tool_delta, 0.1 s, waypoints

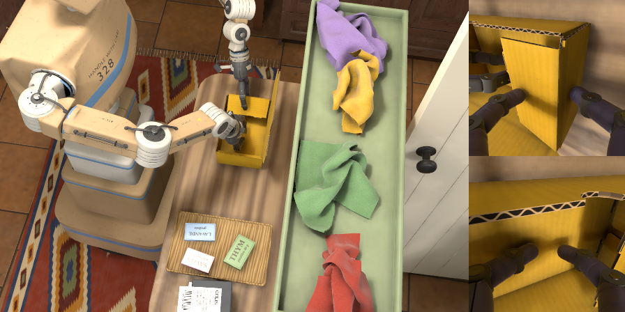R 44 1622 966, 28 88 39, 14 -44 89, 19, tips 0 -17 144, 0 19 146. L 53 1578 1061, 14 85 -52, 12 50 86, 46, tips 0 32 146, 0 -30 147. Base. Camera 1646, 1 88 48, 100 -1 0

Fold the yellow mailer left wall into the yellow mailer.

R504494509499501499527t500474506i500500500 L502505512476500505497t500498500i500500500 B500500500
